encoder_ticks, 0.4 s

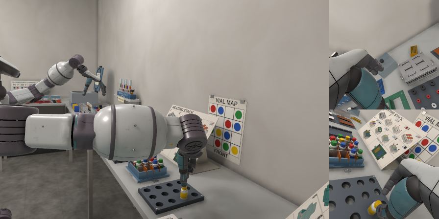R joints -19 106 48 61 142 -66 -65, 748 -709 94, 8 11 -99, 77 63 12, 14, tips 21 34 153, 23 82 155, 9 55 92. L joints 125 62 -53 110 75 -97 41, 715 339 288, 0 0 -100, -100 0 0, 119, tips 22 14 152, 30 -130 154, 6 -130 154. Torso joints 283. Base. Camera 268 -1270 458, 55 82 -16, 84 -55 5
1829,3256,2597,2744,3664,1293,1309,14,21,34,153,23,82,155,9,55,92,3473,2758,1440,3297,2903,939,2515,119,22,14,152,30,-130,154,6,-130,154,283,0,0,2048

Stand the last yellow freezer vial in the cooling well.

1806,3247,2595,2754,3678,1321,1294,14,21,34,153,23,82,155,9,55,92,3473,2758,1440,3297,2903,940,2514,119,22,14,152,30,-130,154,6,-130,154,283,0,0,2048
